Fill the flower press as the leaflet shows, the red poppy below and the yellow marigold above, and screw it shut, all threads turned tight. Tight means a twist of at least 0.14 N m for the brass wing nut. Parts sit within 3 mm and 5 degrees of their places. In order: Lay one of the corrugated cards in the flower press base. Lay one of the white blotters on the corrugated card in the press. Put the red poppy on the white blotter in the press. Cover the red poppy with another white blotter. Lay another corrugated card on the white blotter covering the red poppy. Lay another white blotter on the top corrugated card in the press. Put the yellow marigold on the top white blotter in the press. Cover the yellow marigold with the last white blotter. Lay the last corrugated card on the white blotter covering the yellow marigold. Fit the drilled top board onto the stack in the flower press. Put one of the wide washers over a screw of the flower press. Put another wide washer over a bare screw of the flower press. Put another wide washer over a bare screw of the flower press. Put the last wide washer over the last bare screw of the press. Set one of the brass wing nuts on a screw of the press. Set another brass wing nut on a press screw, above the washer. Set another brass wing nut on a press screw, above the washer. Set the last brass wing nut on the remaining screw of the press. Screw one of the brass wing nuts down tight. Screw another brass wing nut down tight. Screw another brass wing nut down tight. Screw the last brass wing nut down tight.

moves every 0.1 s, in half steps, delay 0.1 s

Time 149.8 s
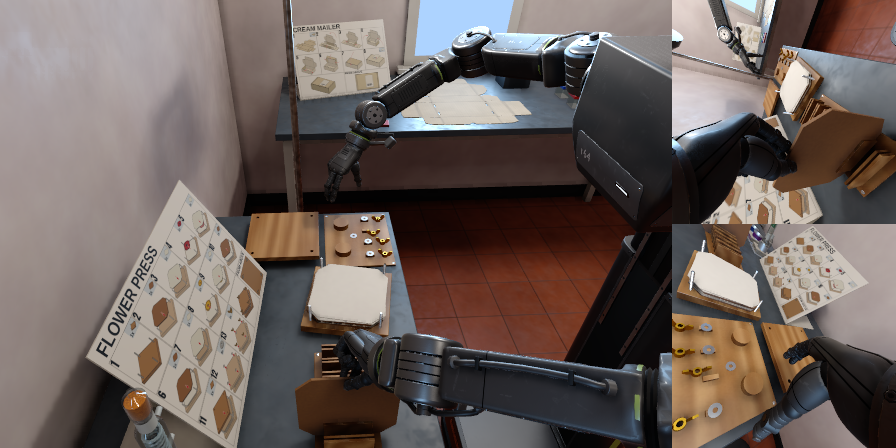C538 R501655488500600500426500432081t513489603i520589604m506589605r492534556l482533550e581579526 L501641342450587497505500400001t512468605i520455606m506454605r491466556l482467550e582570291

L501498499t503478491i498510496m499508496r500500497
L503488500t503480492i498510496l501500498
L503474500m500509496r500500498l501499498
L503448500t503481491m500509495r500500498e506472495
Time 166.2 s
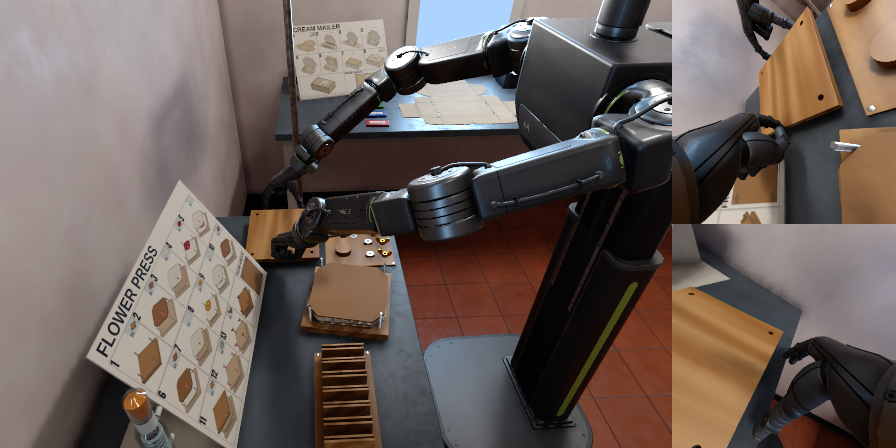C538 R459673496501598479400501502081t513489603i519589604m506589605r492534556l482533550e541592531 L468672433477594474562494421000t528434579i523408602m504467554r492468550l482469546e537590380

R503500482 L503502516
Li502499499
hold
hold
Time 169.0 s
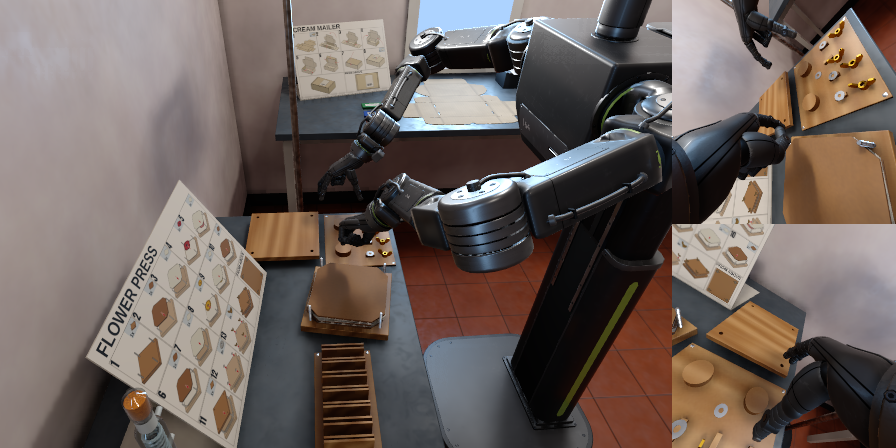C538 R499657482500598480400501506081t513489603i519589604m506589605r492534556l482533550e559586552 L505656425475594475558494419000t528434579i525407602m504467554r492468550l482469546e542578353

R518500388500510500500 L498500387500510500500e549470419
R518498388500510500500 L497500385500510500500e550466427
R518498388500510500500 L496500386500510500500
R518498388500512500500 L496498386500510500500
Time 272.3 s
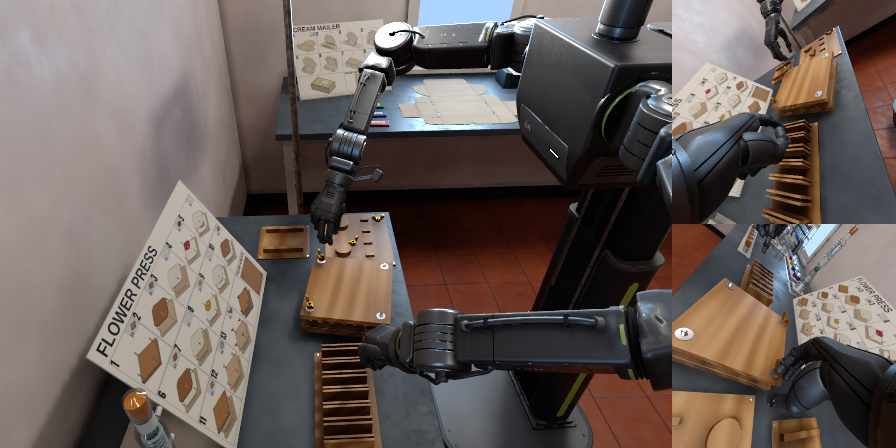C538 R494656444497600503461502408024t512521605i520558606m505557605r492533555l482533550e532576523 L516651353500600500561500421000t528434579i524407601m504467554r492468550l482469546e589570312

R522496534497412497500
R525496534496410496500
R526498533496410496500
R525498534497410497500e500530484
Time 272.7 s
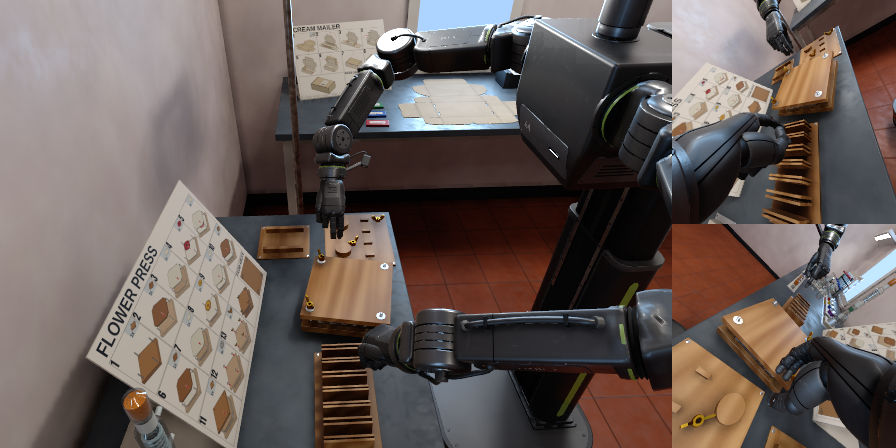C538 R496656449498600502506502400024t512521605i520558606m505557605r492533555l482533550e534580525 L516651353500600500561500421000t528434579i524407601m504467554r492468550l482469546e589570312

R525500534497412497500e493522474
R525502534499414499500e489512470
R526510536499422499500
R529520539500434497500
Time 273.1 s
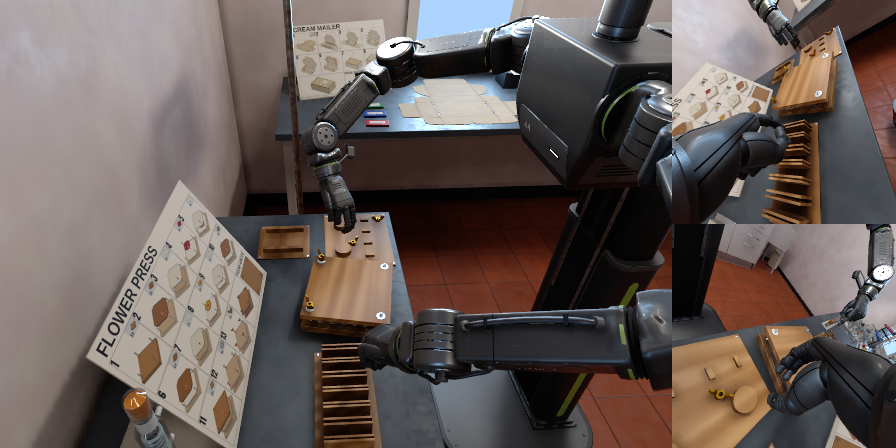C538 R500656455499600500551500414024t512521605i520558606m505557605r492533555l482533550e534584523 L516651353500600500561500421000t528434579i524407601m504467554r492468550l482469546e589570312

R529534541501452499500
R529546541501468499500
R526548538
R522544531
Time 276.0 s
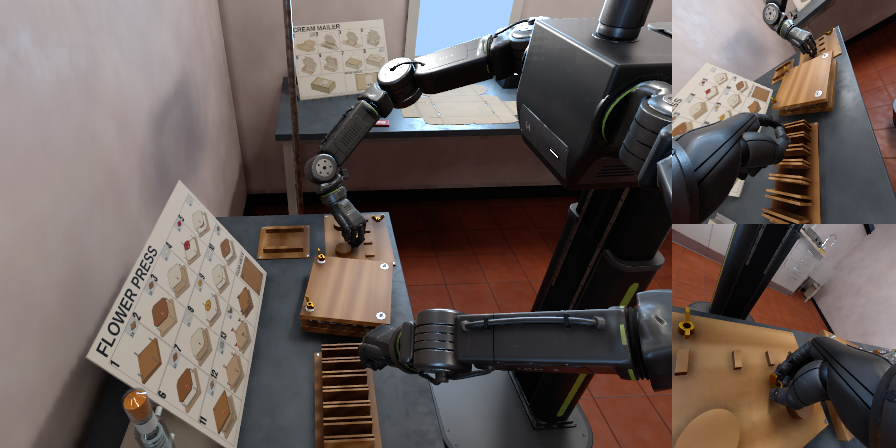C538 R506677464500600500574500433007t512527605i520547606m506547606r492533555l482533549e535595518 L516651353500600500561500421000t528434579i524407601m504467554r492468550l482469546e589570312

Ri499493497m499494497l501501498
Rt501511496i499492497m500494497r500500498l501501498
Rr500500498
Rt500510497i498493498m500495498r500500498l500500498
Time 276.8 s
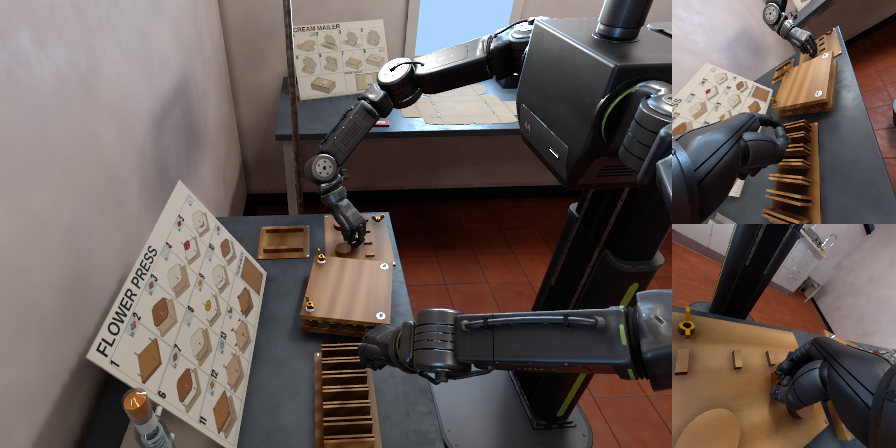C538 R506677464500600500574500433006t513529604i520547605m505547605r492533550l482534545e535595518 L516651353500600500561500421000t528434579i524407601m504467554r492468550l482469546e589570312

R505446488
R506420473500502500500
R508404458500504500500m500497499r500501499
R514404434500512500500e484452500
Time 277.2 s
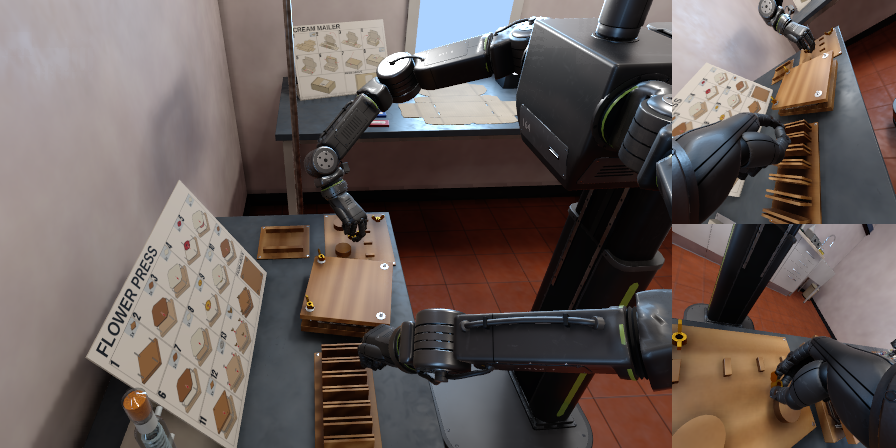C538 R507670462500600500574500433006t513528604i520547605m505547605r492534548l482535544e535592520 L516651353500600500561500421000t528434579i524407601m504467554r492468550l482469546e589570312

R518420412500522500500t500511496m500496498l500500499e482460486
R524444388500536500500i499494498r499501499e479472470
R527468367500546500500t501512496m500495497e479488452
R530484353497554500500i498493497m500494497e477496438
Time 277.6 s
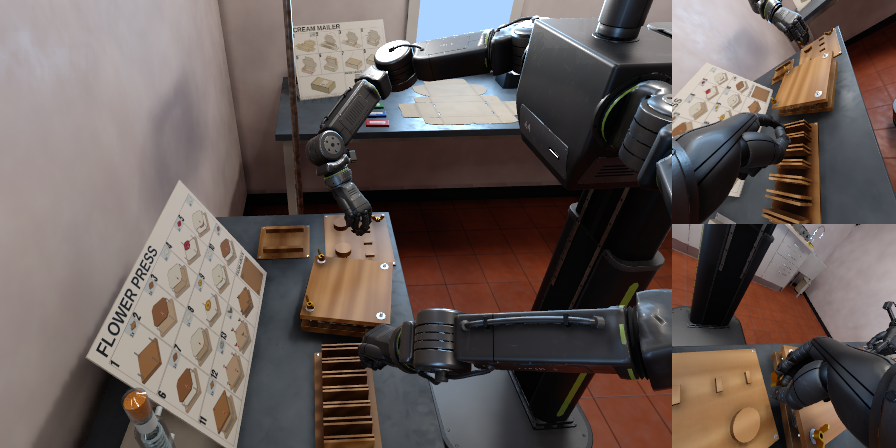C538 R509657450500600501567501425005t512529604i520547605m505547605r492535547l482535543e532585519 L516651353500600500561500421000t528434579i524407601m504467554r492468550l482469546e589570312

R531494345497558500500e476496425
R532500343497560500500i498493498e476492412
R531500345497558500500e478488402
R530504353497552500500e481482394
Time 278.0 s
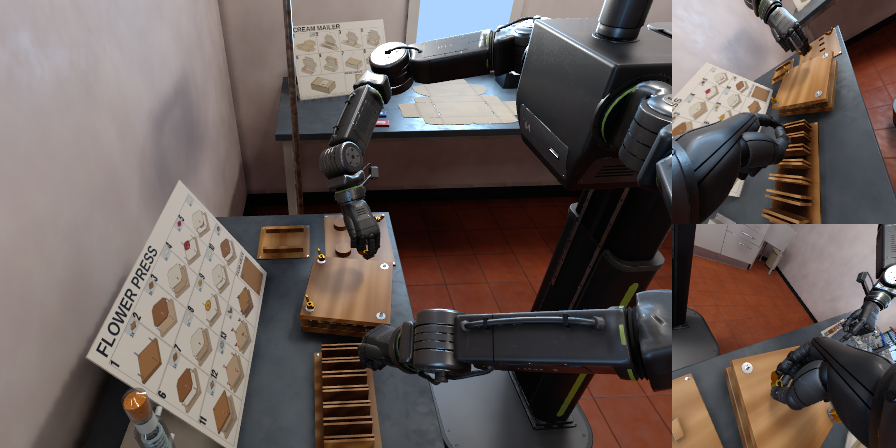C538 R513655426500600501542501409005t512529604i520547605m506547605r491536547l482535543e529584508 L516651353500600500561500421000t528434579i524407601m504467554r492468550l482469546e589570312

R527508367496544501500
R524516388497534503500
R518520409497524503500
R515522433
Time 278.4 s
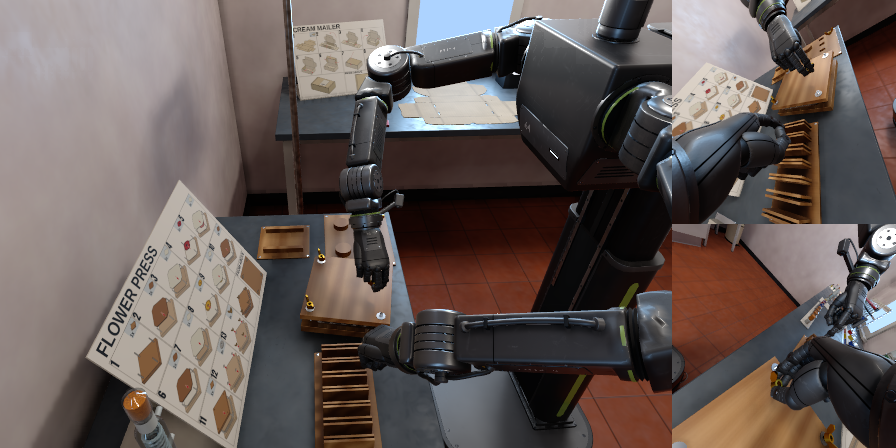C538 R517657404501600501517501402005t512529604i520547606m506547605r491536547l482535543e526581492 L516651353500600500561500421000t528434579i524407601m504467554r492468550l482469546e589570312

R511520455
R507514475
hold
hold
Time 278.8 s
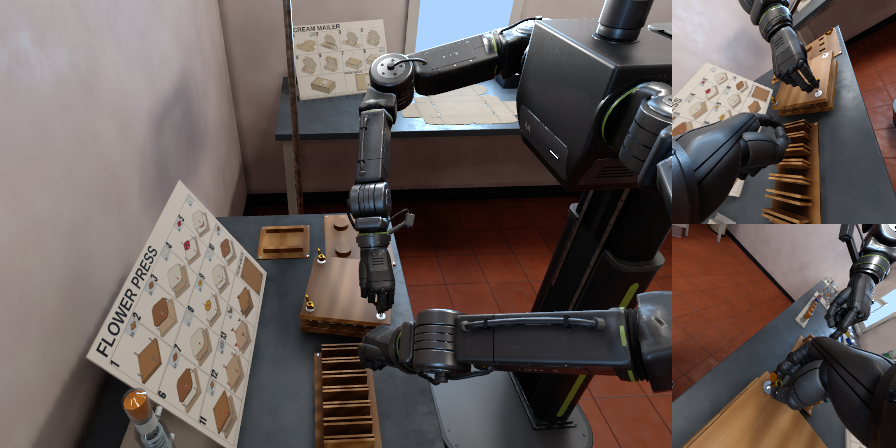C538 R518660395500600500512500401005t512529604i520547606m506547605r491536547l482535543e527583483 L516651353500600500561500421000t528434579i524407601m504467554r492468550l482469546e589570312

hold
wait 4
R503502503
R501504501501500501500
R501508501
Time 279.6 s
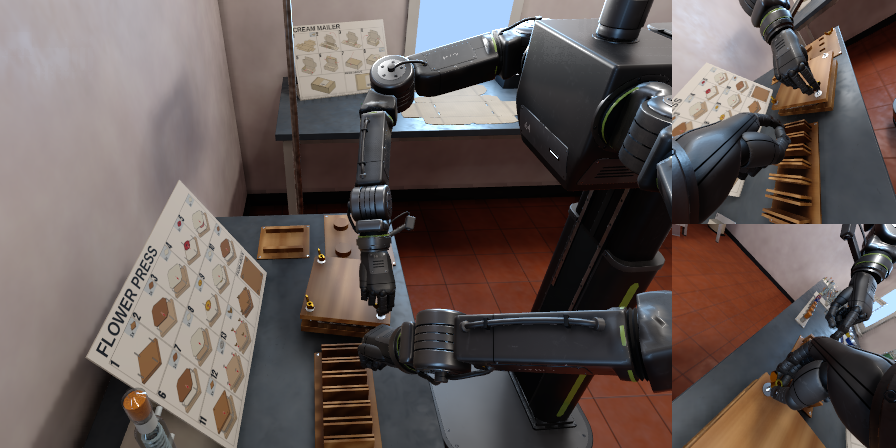C538 R518660394500600500512500401005t512529604i520547606m506547605r491536547l482535543e527583483 L516651353500600500561500421000t528434579i524407601m504467554r492468550l482469546e589570312

R501510501500500503500
R503512503500500503500
R503512503
R503510503501504501500
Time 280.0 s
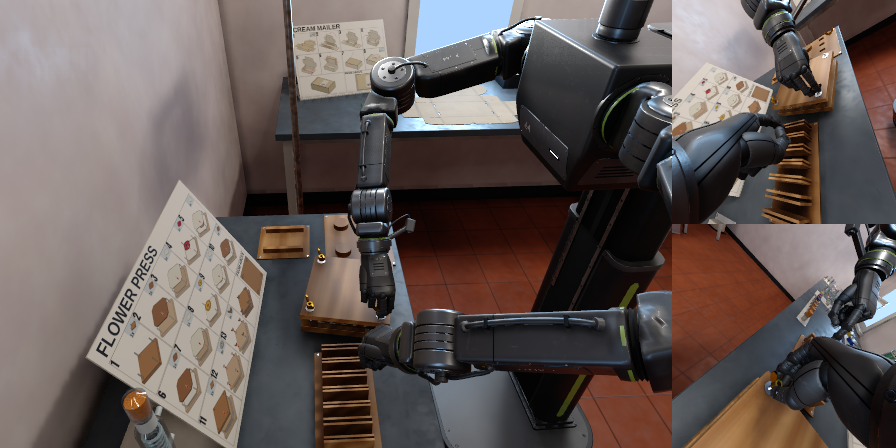C538 R518662394499600500512500401005t512529604i520547606m506547605r491536547l482535543e527584482 L516651353500600500561500421000t528434579i524407601m504467554r492468550l482469546e589570312

R501508501501524501500e500494497
R503504503501548501500e501506507
R504502502500574500500t502512496e510544526
R503502503500594500500
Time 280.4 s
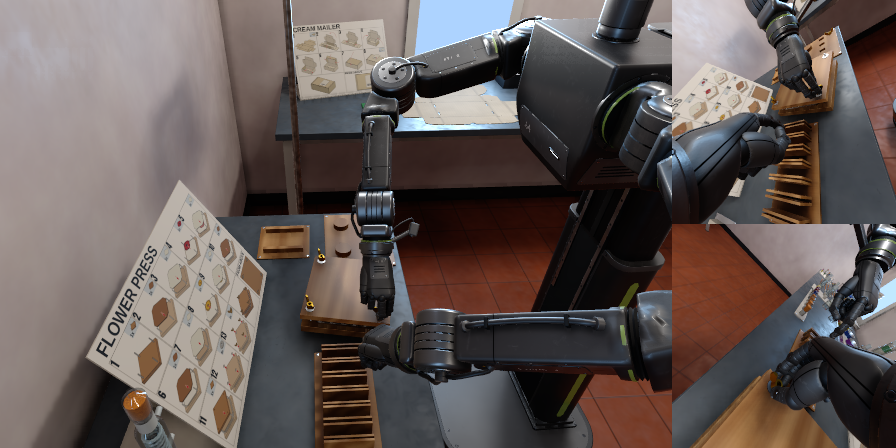C538 R518663394498600501502502400006t512529604i520547606m506548605r491536547l482535543e527584482 L516651353500600500561500421000t528434579i524407601m504467554r492468550l482469546e589570312

R501502501497608500500
R499500501497614503500
R497498503496616504500t504511497
R497498503498612504500e533562465
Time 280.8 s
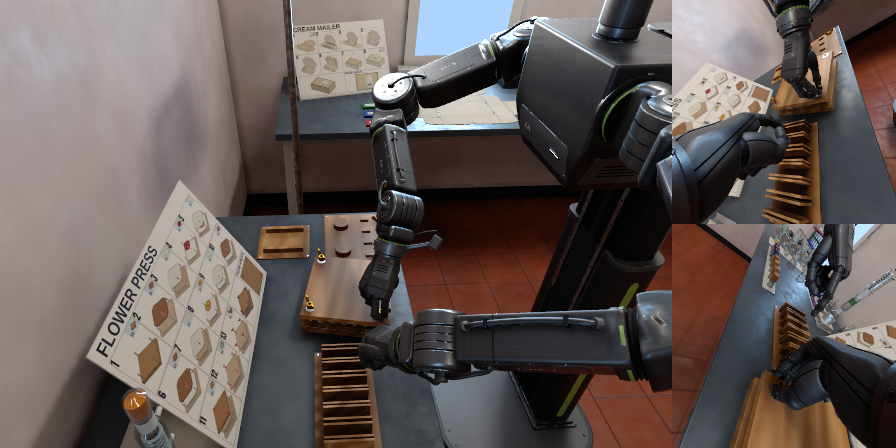C538 R519664394500600503452503412005t512530604i520545605m506549606r491536547l482535543e530595485 L516651353500600500561500421000t528434579i524407601m504467554r492468550l482469546e589570312

R498498504497582503500m498490496
R498500504499550501500
Rt503512496m499492497
hold
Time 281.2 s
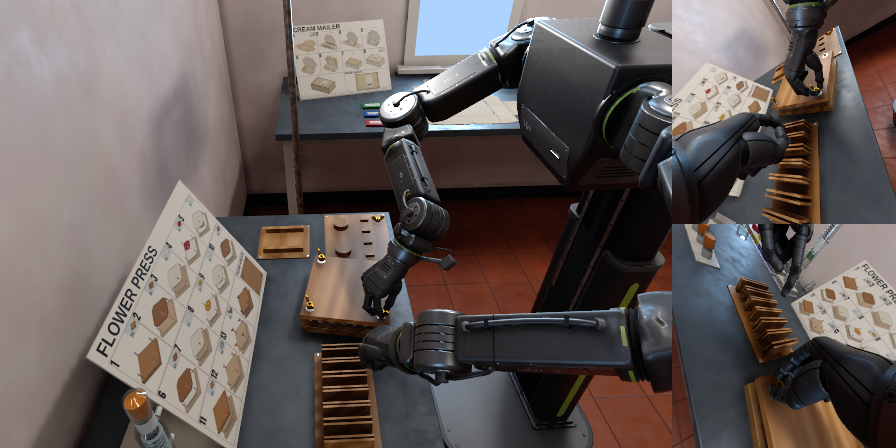C538 R519664394500600502417501445005t513529604i520545605m505548605r491536547l482535543e534603482 L516651353500600500561500421000t528434579i524407601m504467554r492468550l482469546e589570312

R501500504501502501500
hold
hold
hold
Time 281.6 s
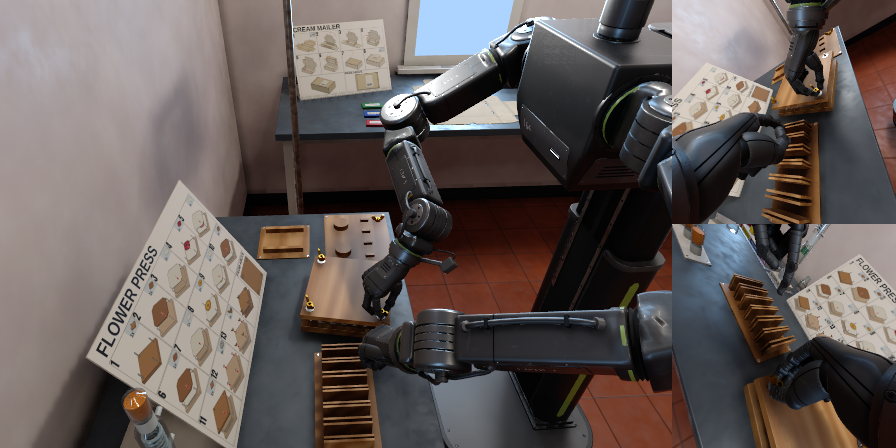C538 R518664394500600502415501448005t513529604i520546605m505548606r491536547l482535543e535603481 L516651353500600500561500421000t528434579i524407601m504467554r492468550l482469546e589570312

Rt501506498i499497499m500496498
Rt500499500i500499500m500499500
Ri500501500m500501500
Rt500499500i500502500m500502500
Rt500498500i500502500m500502500
Rt500497500i500503500m500503500
Rt500492500i501511500m500508500r500500502l500499503
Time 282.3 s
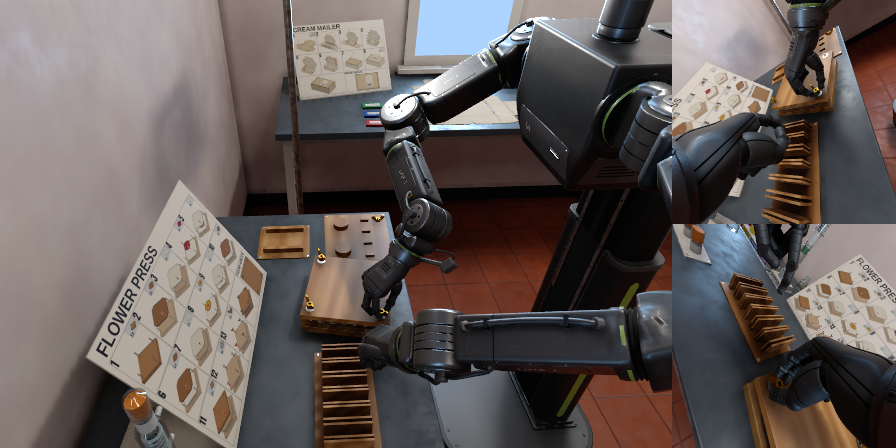C538 R518664395500600502415501448011t513526605i520549606m505550606r491536547l482535543e535603481 L516651353500600500561500421000t528434579i524407601m504467554r492468550l482469546e589570312

Rt500495500i499511499r500499503
Ri499507500r500498506l500499505
Ri499501500
Ri500499500r500500503
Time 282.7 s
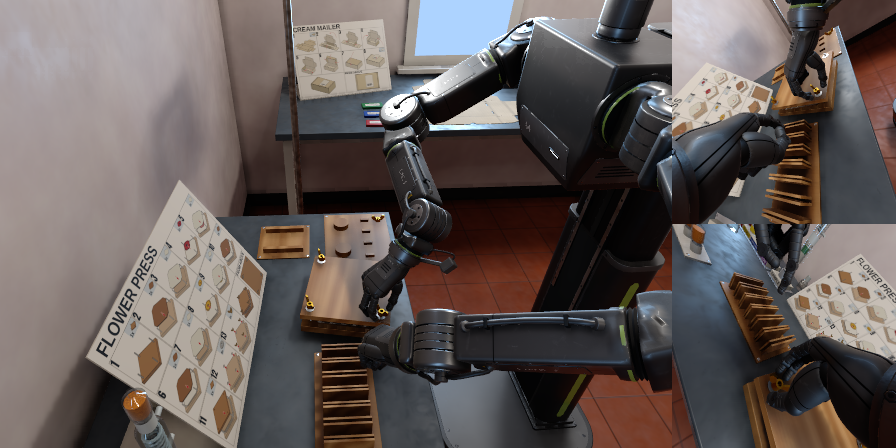C538 R518664395500600502415501448025t513521605i520559606m505558606r491534552l481534547e535603481 L516651353500600500561500421000t528434579i524407601m504467554r492468550l482469546e589570312

R501498501r500500502l501500501
R501486501l501500501
R501464501r500500502
R501450501l500500501
R501448501
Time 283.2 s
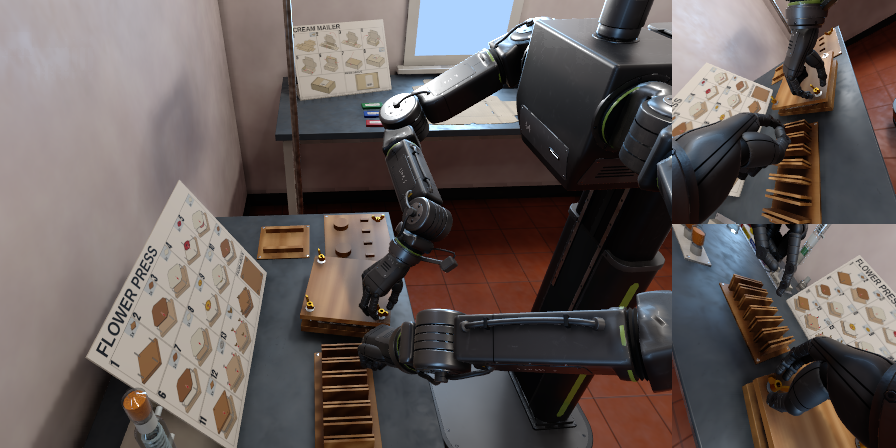C538 R518662394500600502415501448025t513521605i520558605m505558606r491534554l482534549e534603481 L516651353500600500561500421000t528434579i524407601m504467554r492468550l482469546e589570312

R503460503
Rl500499501
hold
hold
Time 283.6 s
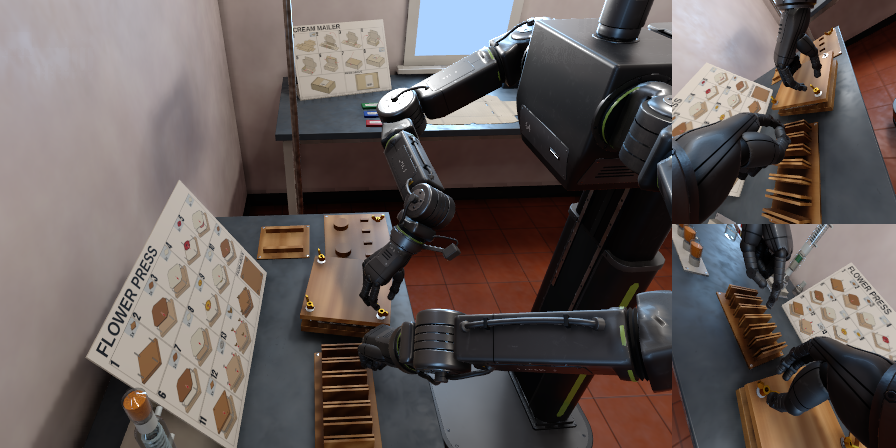C538 R518655394500600502415501448025t513521605i520558605m505558606r491534555l482533550e533600482 L516651353500600500561500421000t528434579i524407601m504467554r492468550l482469546e589570312

hold
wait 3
R503498524500492500500
R504498550500482500500e491488556
R504500590499466499500e487478603
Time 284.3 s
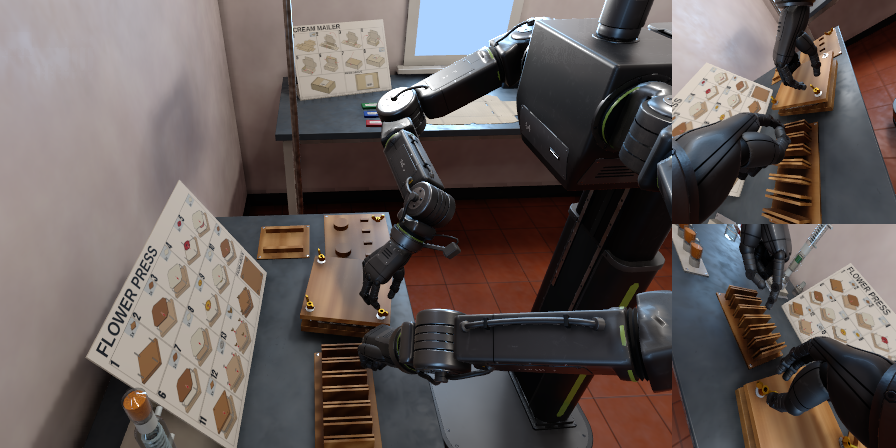C538 R518655395500600502415501447025t513521605i520558605m505558606r491534555l482533550e533600482 L516651353500600500561500421000t528434579i524407601m504467554r492468550l482469546e589570312

R507500622499454499500e490466640
R510500644499446499500e500456663
R512500655499442499500e514446669
R512500658499440499500e525436664
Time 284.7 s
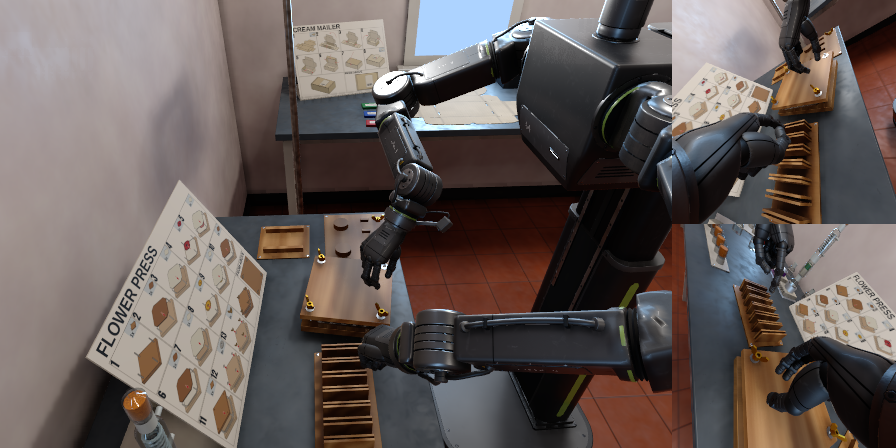C538 R519655411499600502428501430025t513521605i520558605m505558606r491534555l482533550e531596501 L516651353500600500561500421000t528434579i524407601m504467554r492468550l482469546e589570312

R513500659499440499500e536424655
R513500659500440497500
R512498658500440497500
R509498652500442497500
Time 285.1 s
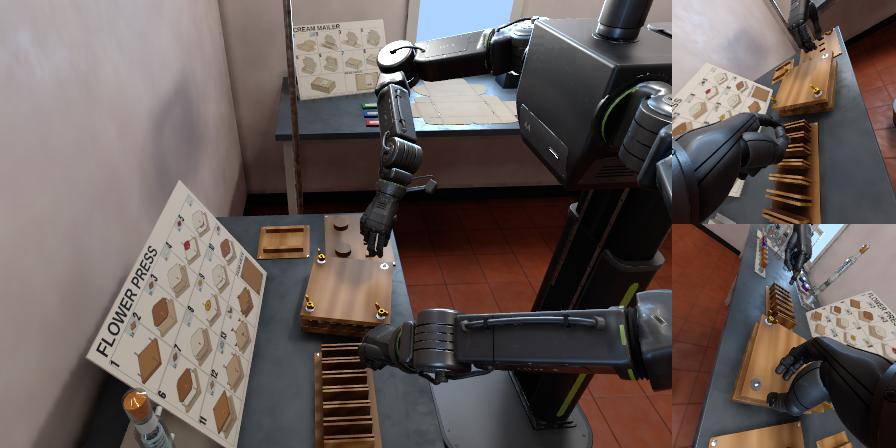C538 R521656436499600501455501411025t513521605i520558605m505558606r491534555l482533550e536585526 L516651353500600500561500421000t528434579i524407601m504467554r492468550l482469546e589570312

R507498646499446499500e542404578
R503498642497450500500e559448579
R501500640497450500500e580492587
R506506634496452498500
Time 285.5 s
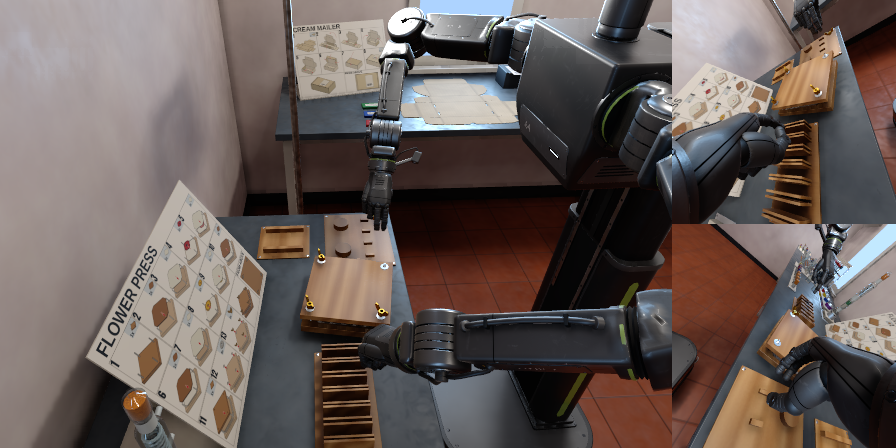C538 R522656459500600502484502401025t513521605i520558605m505558606r491534555l482533550e543571541 L516651353500600500561500421000t528434579i524407601m504467554r492468550l482469546e589570312

R509516625496456498500
R509530607496466498500
R507542590499478499500
R506548567500486500500
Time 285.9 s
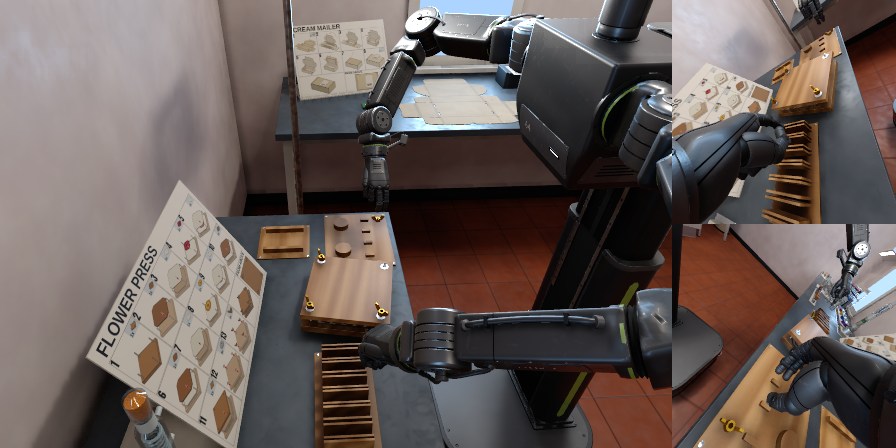C538 R523658479500600500508500400025t513521605i520558605m505558606r491534555l482533550e556575552 L516651353500600500561500421000t528434579i524407601m504467554r492468550l482469546e589570312

R504544547
R504532531
hold
hold
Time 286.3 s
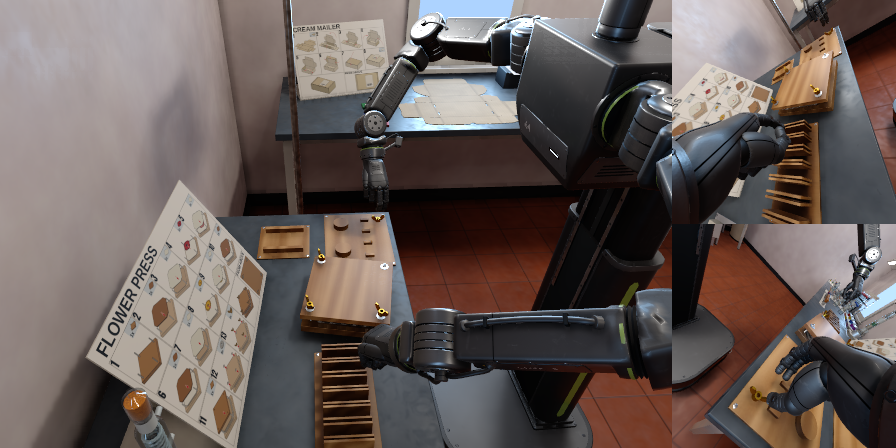C538 R524665488500600500514500401025t513521605i520558605m505558606r491534555l482533550e559578554 L516651353500600500561500421000t528434579i524407601m504467554r492468550l482469546e589570312

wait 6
R501500499
hold
R503500497
hold
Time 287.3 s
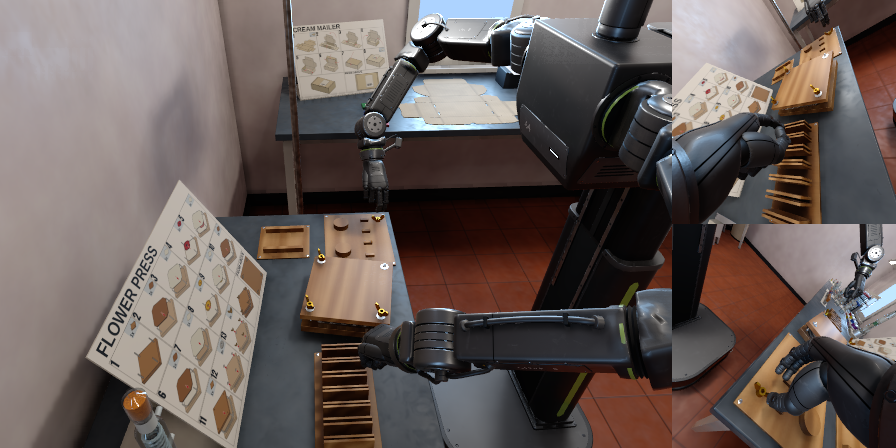C538 R524666489500600500514500401025t513521605i520558605m505558606r491534555l482533550e559579554 L516651353500600500561500421000t528434579i524407601m504467554r492468550l482469546e589570312

hold
hold
R501506501
R501514501500502500500
R503528500
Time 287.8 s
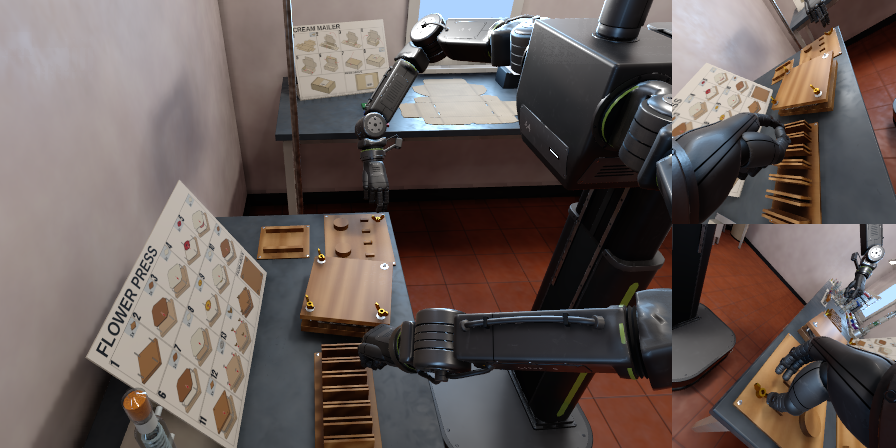C538 R524667489500600500514500401025t513521605i520558605m505558606r491534555l482533550e559579554 L516651353500600500561500421000t528434579i524407601m504467554r492468550l482469546e589570312

R503538500
R503544500500502500500
R503542500t499503500i500497500m500496500l501500500e487520485
R501534501t499505500i500495500m500494499e488516487
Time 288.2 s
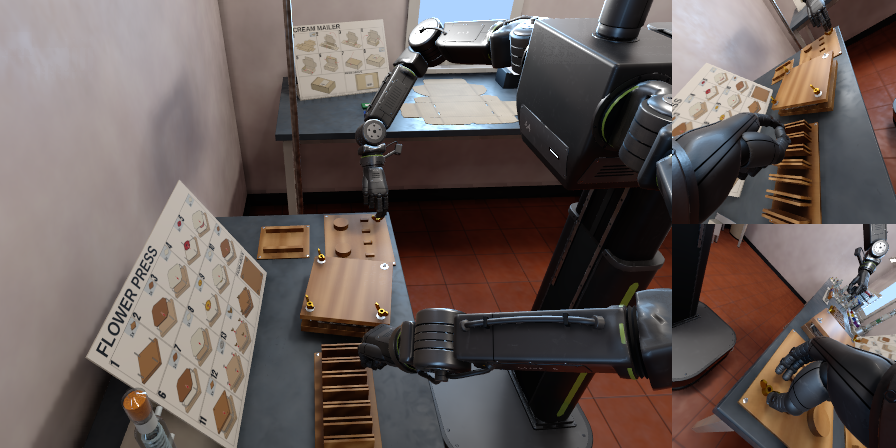C538 R524672489500600500513500401025t513521605i520558605m505558606r491534555l482533550e558581553 L516651353500600500561500421000t528434579i524407601m504467554r492468550l482469546e589570312

R501526501t500505500i500495500m500494499
Rt500505500i500495500m500494500
R503508500t500505500i500495500m500495500
Rt500505500i500495500m500495500
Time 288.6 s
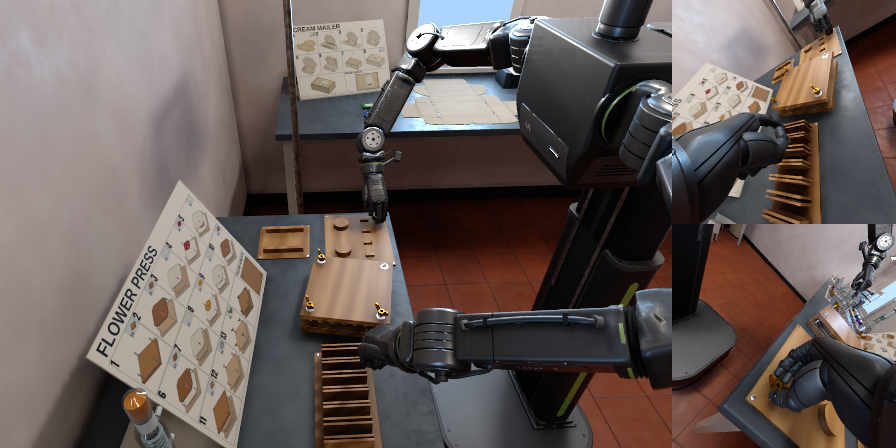C538 R524677489500600500512500401013t513526605i520552605m505551605r491534555l482533550e557584551 L516651353500600500561500421000t528434579i524407601m504467554r492468550l482469546e589570312

Rt500503500i500494500
Rt500500499i500494500m500500499
hold
Rt500507498i499498499m500496499l500500499
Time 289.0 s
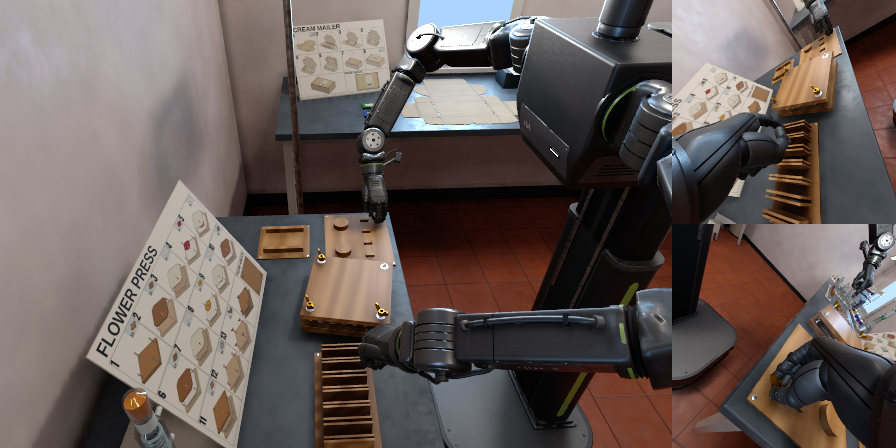C538 R524677489500600500512500401008t513527605i520547606m505549606r491534555l482533550e557584551 L516651353500600500561500421000t528434579i524407601m504467554r492468550l482469546e589570312

Rt501513497i499497498m500494498r500500498l500500498
Rt501512498
Ri499496498r500500498l501500498
Rm499494497r500500498l501500498
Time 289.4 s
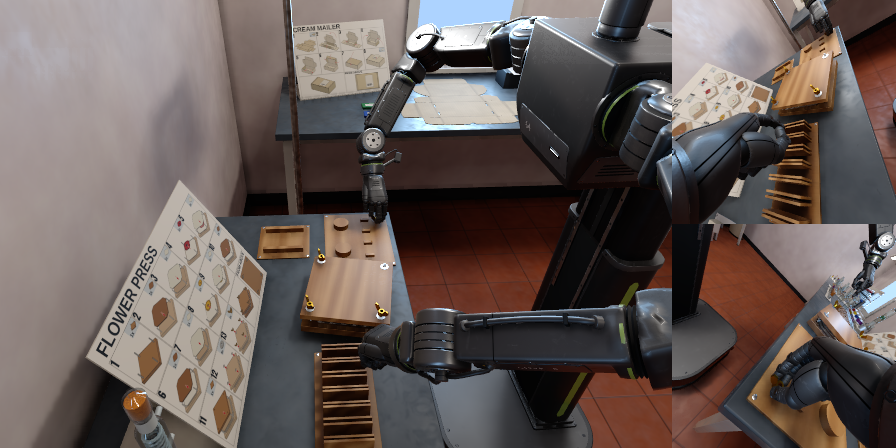C538 R524677489500600500512500401005t513529605i520546605m506548605r491534554l482533549e557584551 L516651353500600500561500421000t528434579i524407601m504467554r492468550l482469546e589570312

Rt500510497r500500498
Rt501512496m499493497r500500498l500500498
R501494501t500510496r500500498l500500498
R501486499t500509497i499497499m500494498r500500498
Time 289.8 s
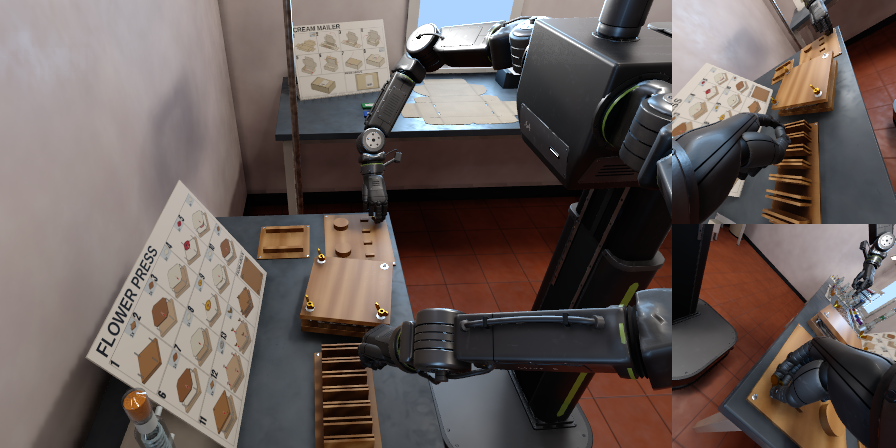C538 R524677489500600500512500401005t513529605i520545605m505548605r492534552l483533547e557584551 L516651353500600500561500421000t528434579i524407601m504467554r492468550l482469546e589570312

R500466494r500500498l500501498
R501446486r500501498
R502420472
R501404453e494454505
